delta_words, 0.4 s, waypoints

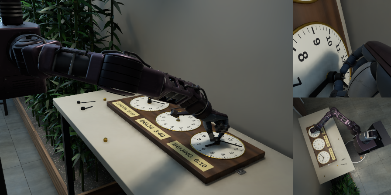R 248 435 766, 36 87 -33, 68 0 73, 7, tips 15 24 90, 16 50 91, 5 38 54, -8 35 48, -18 35 44. Base. Camera 474, 1 36 93, 100 -3 0

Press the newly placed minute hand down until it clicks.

R left 1 up 1 near 2 open 1t500501500i499504500m500499506r500500503l501498503
